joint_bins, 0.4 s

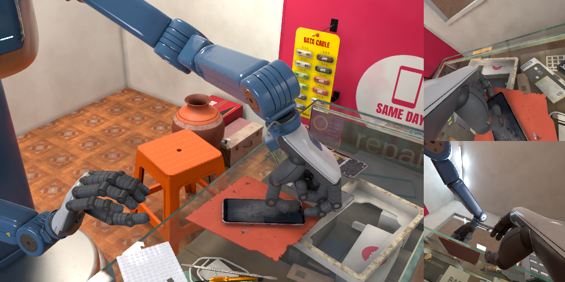R joints -8 1 -15 97 -10 38 10, 681 -23 8, 93 37 0, 0 0 100, 43, tips 21 34 177, 30 98 178, 6 99 178, -18 99 173, -39 102 155. L joints 64 13 -50 58 27 -91 65, 947 152 6, -17 -13 -98, -80 -56 22, 15, tips 24 -41 155, 24 -93 156, 9 -62 105, -14 -57 94, -30 -55 85. Torso joints 451. Camera 1224 -500 603, -51 68 -53, 80 60 1

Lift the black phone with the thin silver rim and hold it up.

128 128 128 128 128 128 128 81 128 128 128 128 128 128 128 128 128 128 128 128 128 128 128 123 130 128 144 127 119 135 28 128 128 128 128 128 128 128 128 128 128 128 128 128 128 128 128
